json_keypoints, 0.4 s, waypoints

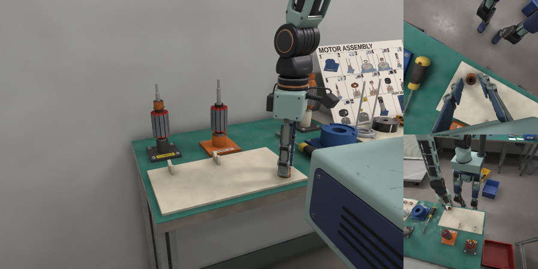R 429 -14 36, 0 0 -100, -77 64 -1, 44. Base. Camera -102 312 362, 90 -21 -38, -24 -97 -4
{"arm": {"points": [428.8, -13.5, 156.0, 453.9, -34.1, 36.2, 404.7, 6.4, 35.9]}, "base": [0.0, 0.0, 0.000]}

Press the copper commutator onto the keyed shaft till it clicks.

{"arm": {"points": [428.8, -14.2, 148.0, 453.9, -34.2, 28.1, 404.7, 6.4, 28.0]}, "base": [0.1, 0.0, 0.000]}
